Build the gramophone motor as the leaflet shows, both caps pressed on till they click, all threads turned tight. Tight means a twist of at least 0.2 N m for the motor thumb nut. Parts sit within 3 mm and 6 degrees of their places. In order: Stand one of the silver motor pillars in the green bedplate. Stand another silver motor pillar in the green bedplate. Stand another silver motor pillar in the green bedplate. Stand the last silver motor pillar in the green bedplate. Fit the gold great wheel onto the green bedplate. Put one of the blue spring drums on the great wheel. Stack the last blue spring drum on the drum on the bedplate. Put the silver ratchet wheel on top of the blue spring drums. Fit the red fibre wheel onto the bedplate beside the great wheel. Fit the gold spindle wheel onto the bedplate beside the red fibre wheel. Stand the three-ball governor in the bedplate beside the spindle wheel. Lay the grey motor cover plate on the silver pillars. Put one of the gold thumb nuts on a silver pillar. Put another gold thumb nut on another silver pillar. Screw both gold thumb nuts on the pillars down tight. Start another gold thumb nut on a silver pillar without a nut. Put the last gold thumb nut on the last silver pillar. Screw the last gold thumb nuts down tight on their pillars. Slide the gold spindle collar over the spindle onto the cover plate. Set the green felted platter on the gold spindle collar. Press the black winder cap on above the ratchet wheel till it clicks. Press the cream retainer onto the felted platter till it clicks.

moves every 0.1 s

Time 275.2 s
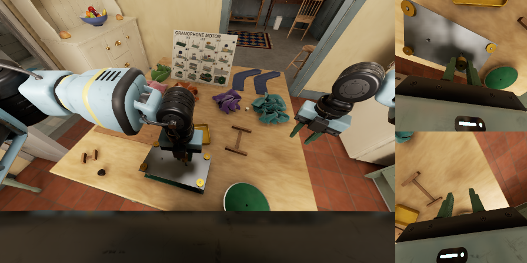C551 R591595318500600500576500435037e637527258 L491603303500600499599500489025e414537304 E500552

L500514500
L500510500
L500510500
L500514500
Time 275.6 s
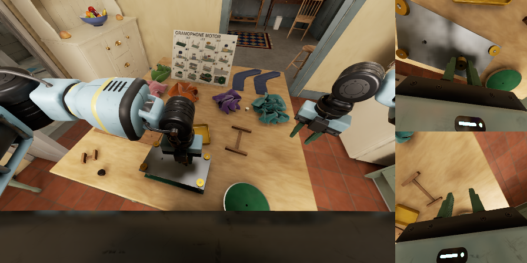C551 R591595318500600500576500435037e637527258 L491608303500600499599500489025e414540304 E500552

L500519500
L500520500
L500513500
hold
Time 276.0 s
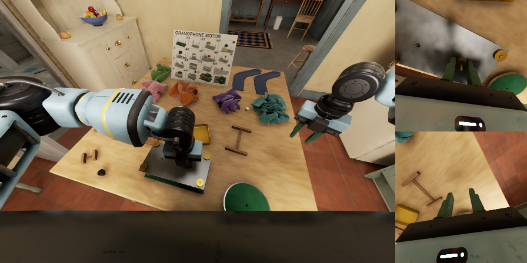C551 R591595318500600500576500435037e637527258 L491615302500600499599500489025e415545304 E500552

hold
L500500501500500500513
hold
L500500500
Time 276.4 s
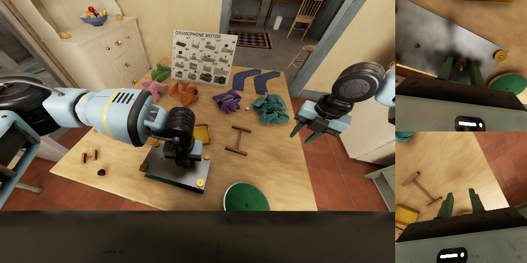C551 R591595318500600500576500435037e637527258 L491615303500600499599500489038e415545304 E500552

hold
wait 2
R491501498500496506503 L500487500
R482502496501491512506 L498473500
R479503495501489514500 L491463501500499500500
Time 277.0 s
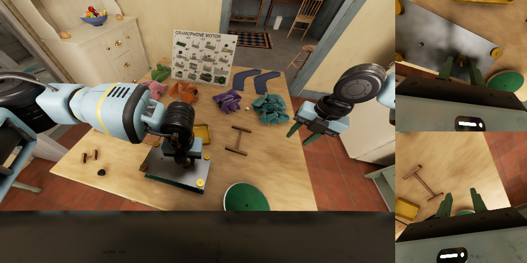C551 R587596317492600500579507440043e638528257 L490609303500600500599500489038e414541304 E500552

R479504495500489514500 L482461503499497500500e480475492
R479504495500489514500 L467473507499494500500
R479504494501489515505 L455488509500491500500
R479505492501489515500 L449496510500489501500
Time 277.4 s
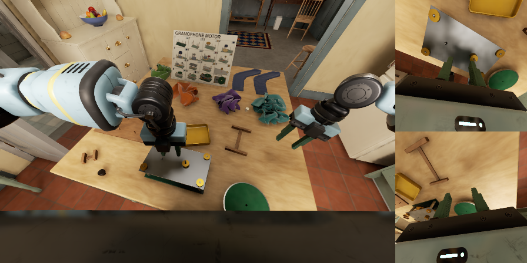C551 R577598315471596498585525454048e639532255 L477598306501600499600499498038e400535299 E500552

R480505491501489514503 L448497511500490501500
R481505490500489514500 L448498510500490500500
R482506489500489515503 L448499510500490500500e460501468
R483506488501489515500e502507498 L448499511500490501500e466499468
